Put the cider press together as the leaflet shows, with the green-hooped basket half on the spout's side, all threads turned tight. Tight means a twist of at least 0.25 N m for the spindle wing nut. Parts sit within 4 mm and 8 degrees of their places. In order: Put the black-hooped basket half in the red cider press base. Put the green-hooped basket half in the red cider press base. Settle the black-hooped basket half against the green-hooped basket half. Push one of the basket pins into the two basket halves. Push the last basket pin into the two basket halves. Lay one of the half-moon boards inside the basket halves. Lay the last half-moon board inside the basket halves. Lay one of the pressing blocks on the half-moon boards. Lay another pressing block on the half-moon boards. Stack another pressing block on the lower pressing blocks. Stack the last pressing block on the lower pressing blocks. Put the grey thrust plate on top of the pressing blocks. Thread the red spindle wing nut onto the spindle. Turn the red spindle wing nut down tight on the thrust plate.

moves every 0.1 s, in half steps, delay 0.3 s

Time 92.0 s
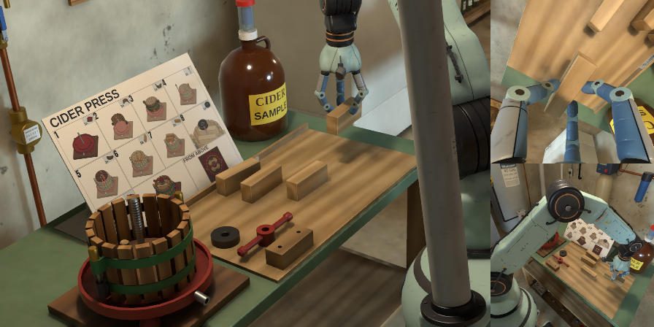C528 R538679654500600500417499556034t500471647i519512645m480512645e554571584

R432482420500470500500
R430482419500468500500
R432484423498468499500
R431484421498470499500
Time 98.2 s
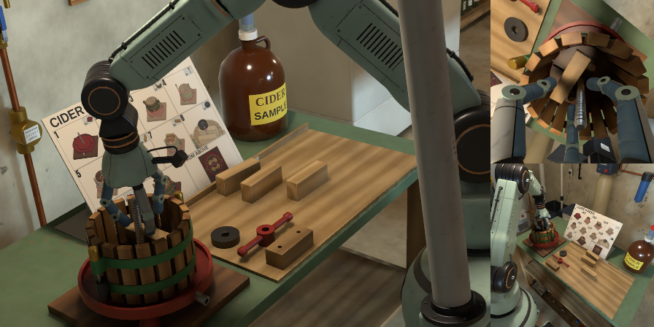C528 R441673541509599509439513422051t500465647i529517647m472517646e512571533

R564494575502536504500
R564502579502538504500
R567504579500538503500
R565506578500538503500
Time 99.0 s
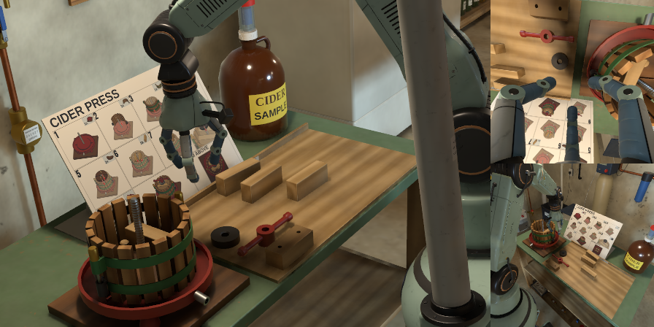C528 R465665570507600506409508459056t500464647i531518647m469518646e532558542

R567510579500538503500
R567512579500538503500
R565518578500536503500
R565526578500536503500
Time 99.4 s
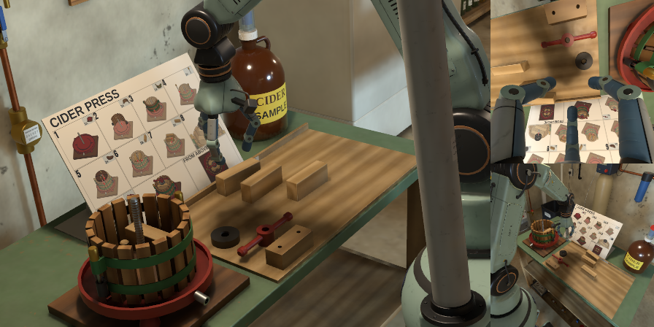C528 R480667586505600504401505486056t500464647i531518647m469518646e539556547

R566534576500538503500
R564540575500536503500
R561544573500534500500
R561552573500534500500
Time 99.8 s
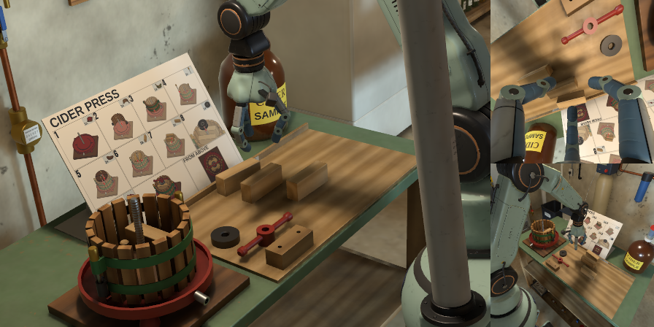C528 R494671603503600502401502514056t500464647i531518647m469518646e542557553

R560554572500534503500
R559556569500534503500
R557554565500532500500
R553550560500530500500
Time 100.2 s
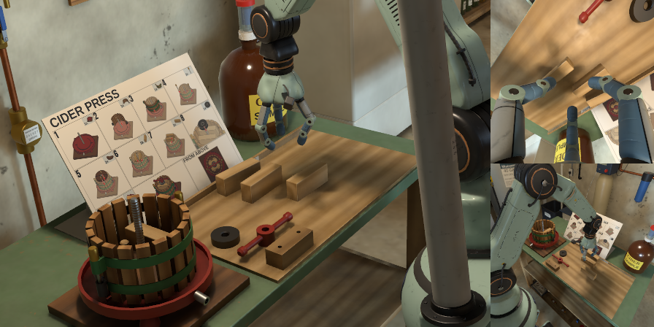C528 R509682621501600501410501543056t500464647i531518647m469518646e543563567

R539536545502522501500
R525524530500514500500
R511510515500508500500
hold
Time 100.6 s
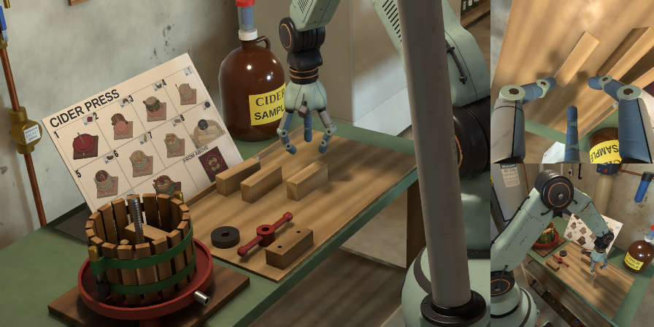C528 R521693635500600500422501563056t500464647i531518647m469518646e545570579

R501500498
hold
hold
hold
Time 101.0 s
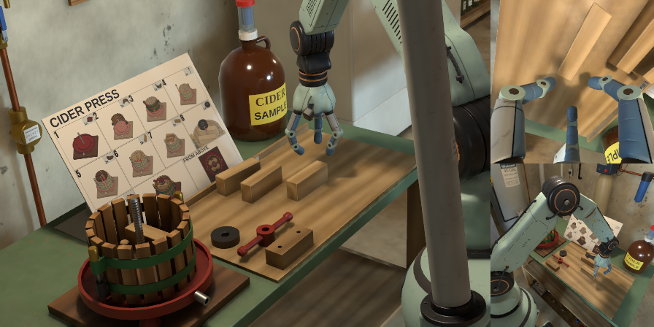C528 R523695638500600499425500566056t500464647i531518647m469518646e545572580

R490500486
R482500467
R473500452
R469500446500498500500
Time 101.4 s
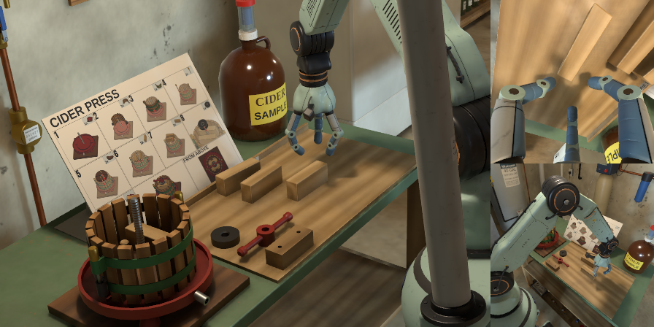C528 R523695637500600500425500566056t500464647i531518647m469518646e545572580

R475500455
R484500471
R492500484
hold
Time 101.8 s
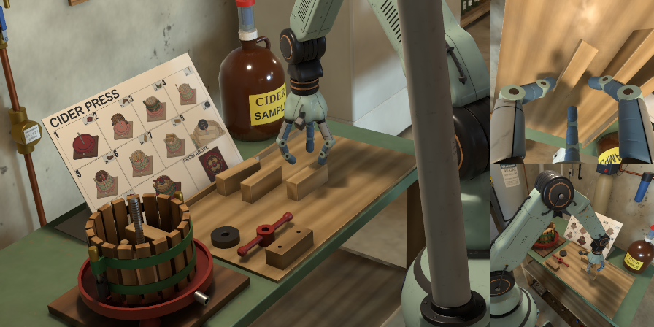C528 R517695626500600500425500566056t500464647i531518647m469518646e542568574

hold
hold
R499518502
R498536503t500503500i497499500m503498500
R499540502t500504499i495498499m504497499
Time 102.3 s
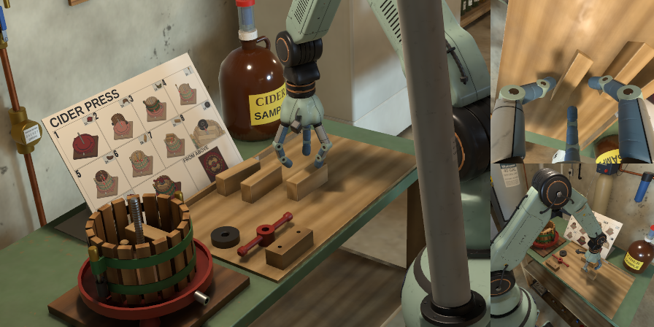C528 R516695624500600500425500566056t500464647i531518647m469518646e542568573

R500534500t500503500i497499500m503498500
R500518500t500503499i496498499m503498499
R500506500t500499500i501500500m499500500
Rt500499500i501500500m500500501
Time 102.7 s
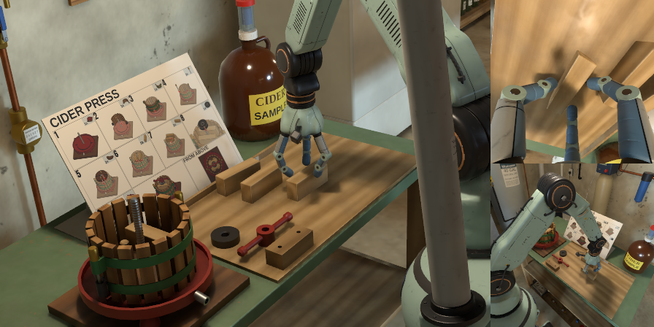C528 R516702625500600500425500566050t500467646i528516646m472516646e540571577

Rt500504501i497498501m503498501
Rt500504500
Rt500505500m505497500
Rm502499500
Rt500504499i496497498m505497498
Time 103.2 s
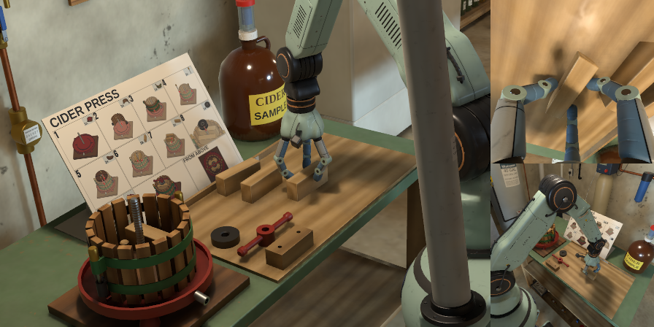C528 R516704625500600500425500566046t500469647i527516647m473516647e539572578

Rt500507497i492494496m508495496
Rt500508497i491494496m509494496
Rt500509497i492494497m507494497
Rt500509497i495494498m504494498
Ri497494499m502494499
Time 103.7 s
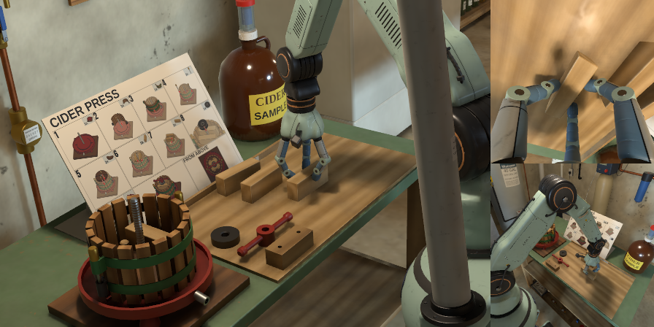C528 R516704625500600500425500566039t500471647i523514646m477514646e539572578

Ri495495498m505495498
R500496500
R498478499
R495460497500502500500
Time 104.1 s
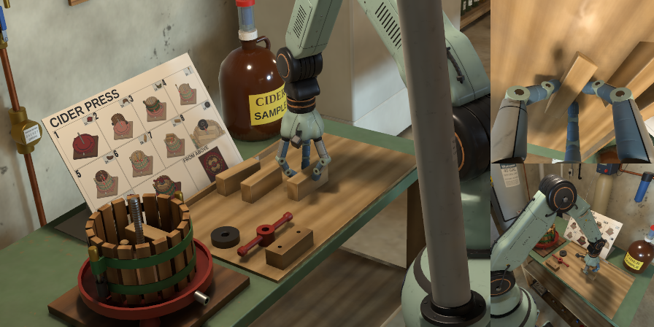C528 R516704625500600500425500566035t500472646i519513645m480513645e539572578

R480446486500508500500
R462438473500516500500
R446438459499524502500
R435444449497528500500
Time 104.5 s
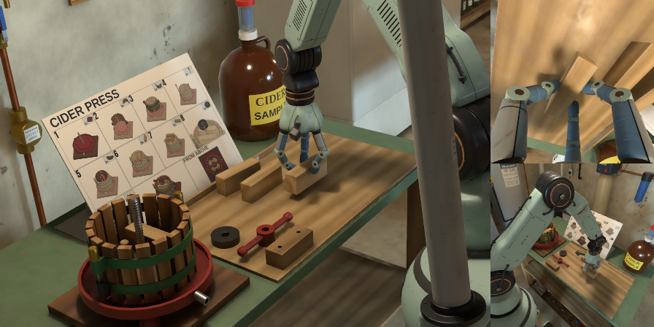C528 R515698624500600500425500567033t500472646i518513645m482513645e540570576

R429448445497532500500
R424450441499534502500
R426454438499534502500
R427454436497534500500
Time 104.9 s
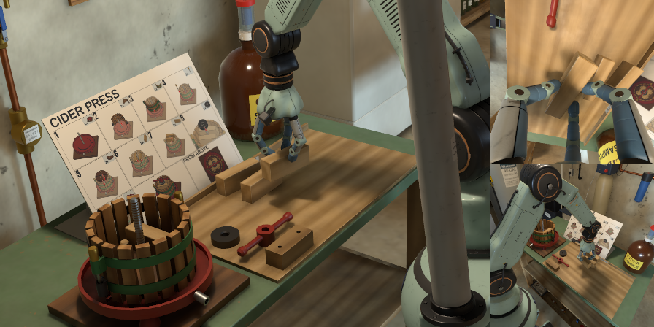C528 R500684613500600500442500581033t500472646i518513645m482513645e540562563

R429456435497534500500
R431456434497534500500
R433456433497532500500
R434454431497532500500
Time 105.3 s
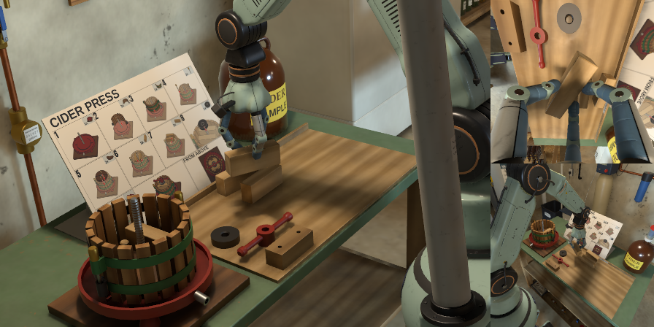C528 R486675601500600500462500592033t500472646i518513645m482513645e538560556

R436454428497534500500
R436454428499536502500
R439456427499534502500
R440456426496534502500
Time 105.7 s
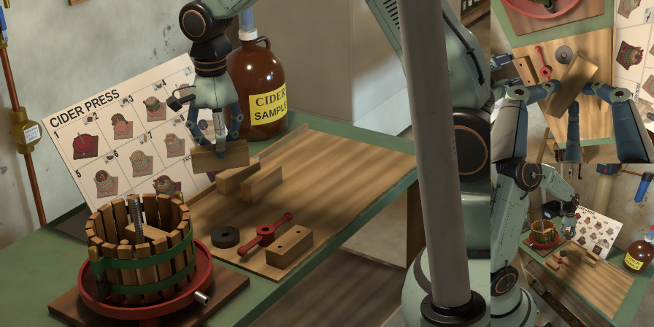C528 R472665586500600499486501599033t500472646i518513645m482513645e536558549

R443454425496534502500
R444456423497532500500
R445456422497532500500
R446456420497534500500
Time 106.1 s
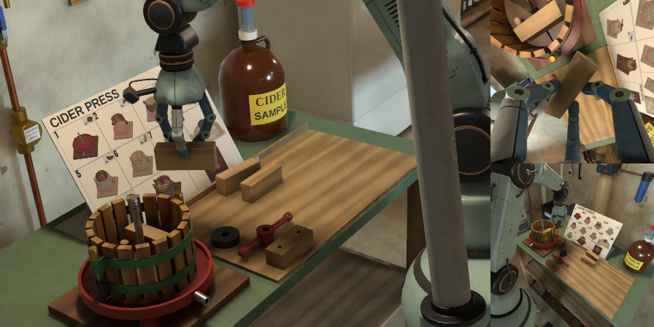C528 R458655570498600499513501599033t500472646i518513645m482513645e534557543

R447458419497534500500
R449468417497534500500
R452496419498534499500
R455526422498532499500
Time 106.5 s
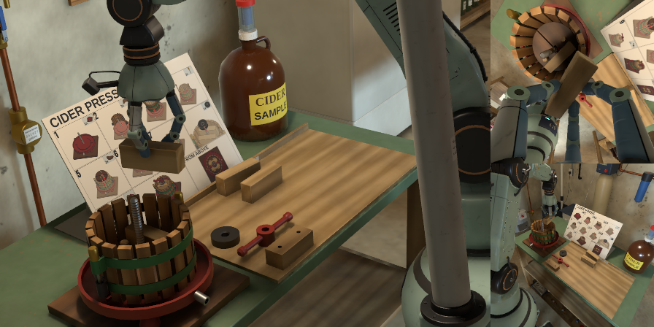C528 R445644550498600499540502592033t500472646i518513645m482513645e529559537

R469558444497522500500
R483576468497512500500
R494568488
R500546497499502502500
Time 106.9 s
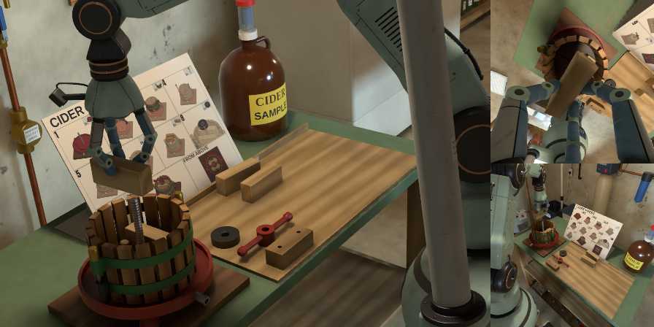C528 R436647536498600499558502581033t500472646i518513645m482513645e522562533

R502522501
hold
hold
R504502505495502504500
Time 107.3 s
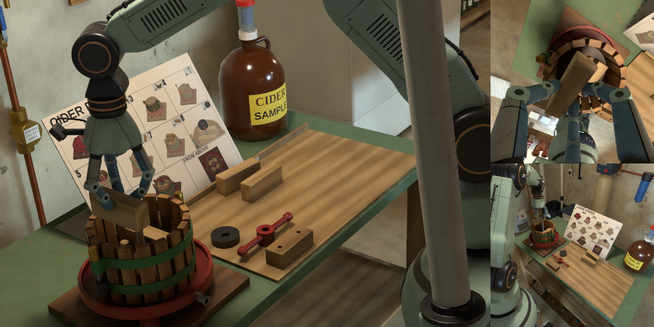C528 R435659533498600498561503579033t500472646i518513645m482513645e517566532

R509510511490502507500
R509528511493502507500
R504546505495502504500
R499558502
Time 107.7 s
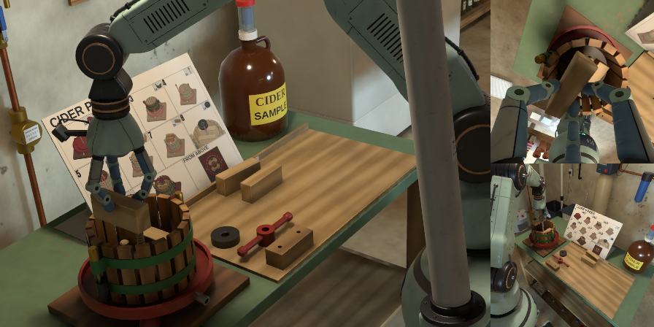C528 R436661534495600494562508578033t500472646i518513645m482513645e519565533

R499562502
R502562501
R503558500
R500544500
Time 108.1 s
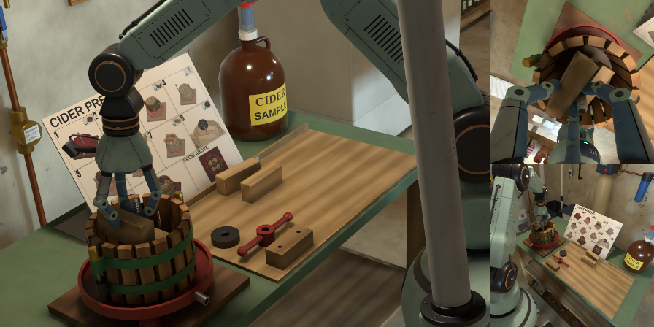C528 R436671535494599492562510578033t500472646i518513645m482513645e517567534

R500532500
R500520500
R500514500
R500506500
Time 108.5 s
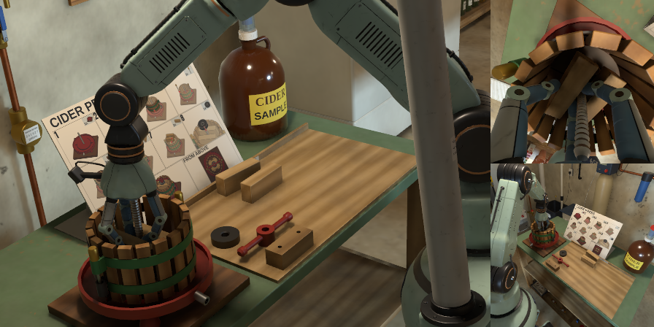C528 R436683535494599492562510578033t500472646i518513645m482513645e511571535

hold
hold
R500500500t500504499i498497499m502497499
Rt500499500i499500500m500499500
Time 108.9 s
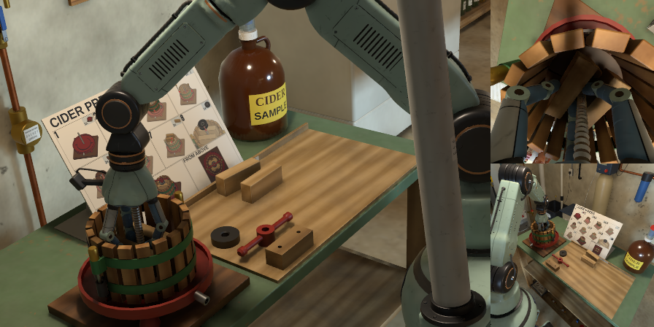C528 R436685535494599492562511578033t500472646i518513645m482513645e511572535

Rt500498500i502501500m498501500
Rt500497500i504502500m496502500
hold
hold
hold
